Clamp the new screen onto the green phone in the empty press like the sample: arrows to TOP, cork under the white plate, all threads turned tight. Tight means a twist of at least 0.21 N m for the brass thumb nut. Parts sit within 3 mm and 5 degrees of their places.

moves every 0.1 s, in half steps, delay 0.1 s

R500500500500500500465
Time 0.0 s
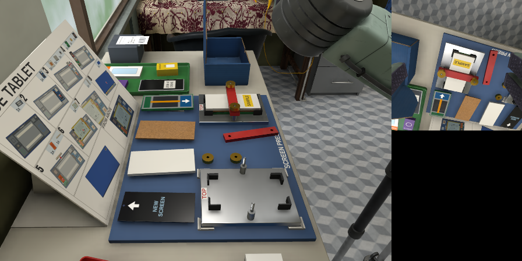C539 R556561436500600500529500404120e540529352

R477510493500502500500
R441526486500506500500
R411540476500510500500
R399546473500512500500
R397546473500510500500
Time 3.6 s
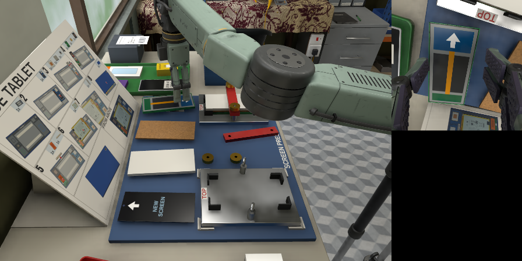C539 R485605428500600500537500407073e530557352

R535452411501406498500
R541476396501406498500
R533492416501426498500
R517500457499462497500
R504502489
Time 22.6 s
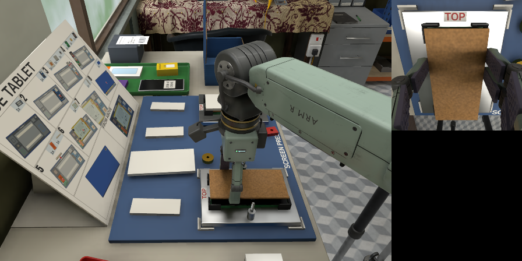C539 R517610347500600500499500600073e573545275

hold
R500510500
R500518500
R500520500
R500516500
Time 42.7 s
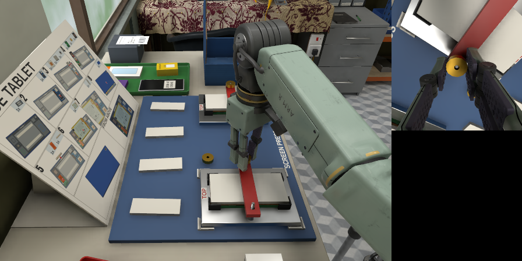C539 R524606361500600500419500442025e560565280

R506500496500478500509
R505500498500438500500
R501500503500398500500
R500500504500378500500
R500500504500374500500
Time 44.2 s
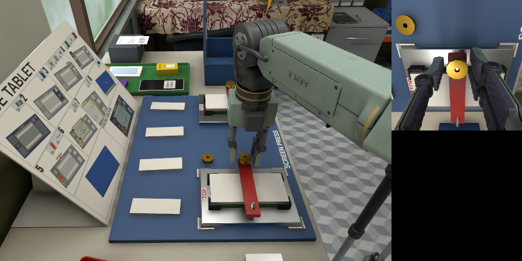C539 R524606362500600500599500512034e566542282

R497500497500374500500
R497500497500372500500e498506499
R498500495500374500500e503500499
R500500496500372500500e501506496
R500500496500372500500e505496498
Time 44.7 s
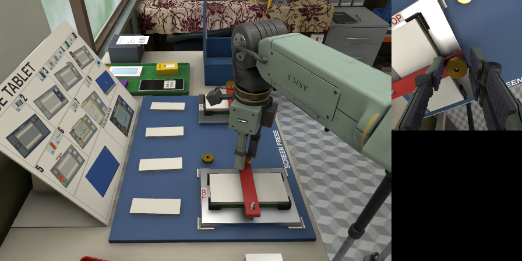C539 R523606361500600500532500595034e566543281

R501498496500372500500e501504496
R501500496500372500500e503500497
R503500497500380500485
R503500499500432500500
R501500498500490500500
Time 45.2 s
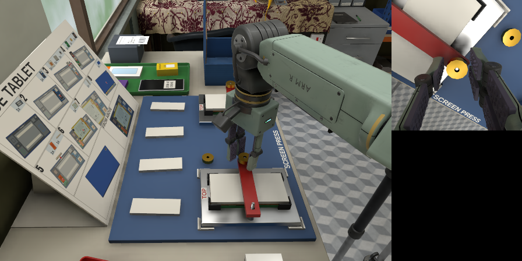C539 R524606360500600500430500571034e567542281

R499500502500556500500
R497500501500600500500e483544495
R497500503500622500500
R497500503500628500500
R499500504500630500500
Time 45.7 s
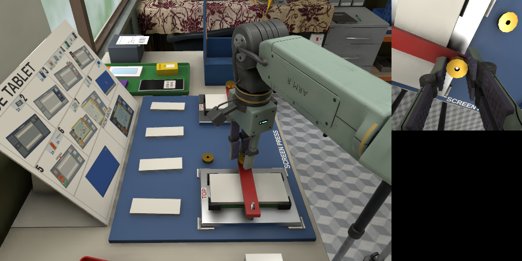C539 R524606361500600500469500595025e565547280

R499500504500628500500
R500500504500628500500
R500500504500628500500
R500500504500630500500e487542501
R503500503500626500500e496514500
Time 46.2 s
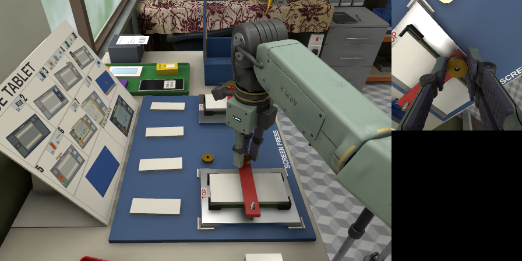C539 R524606362500600500574500567025e561556280

R503500503502626501500e503498499
R504500501500626500500
R504500501500628500500e503496497
R504500501500626500500
R504500500500628500500e501506498
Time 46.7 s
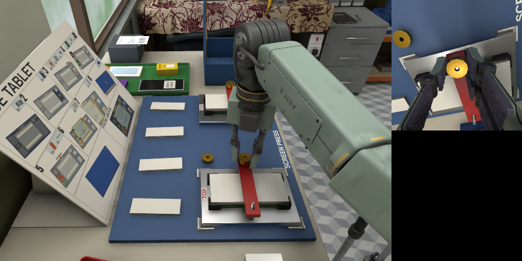C539 R525606362500600500593500464025e561559280

R504500500500626500500e505492498
R505500498501628498500
R503500497501626498500e506494496
R503500497498628499500e503496497
R501500496500628500500
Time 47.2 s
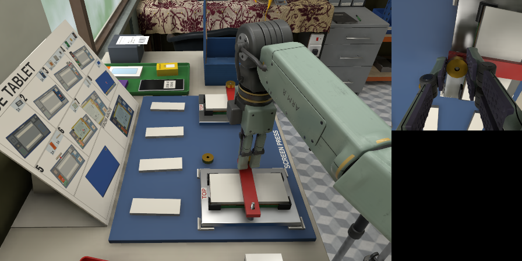C539 R525606361500600500507500400025e562559280

R501500496500628500500
R500500496498622499500
R501500498498576499500
R501500498500530500500
R501500498500506500500
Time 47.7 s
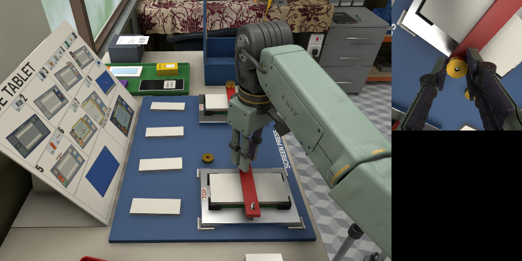C539 R525606361500600500420500440025e561563280

hold
R503500499498498499510
R503500499498492499509
R502500501500478500500
R499500502500438500500
